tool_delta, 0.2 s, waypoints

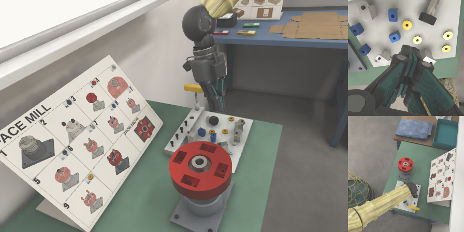R 74 395 546, 14 97 -21, 83 0 56, 0. Base. Camera 522, -8 61 79, 99 14 0

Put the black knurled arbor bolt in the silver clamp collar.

R499500501500499500501 B500500500
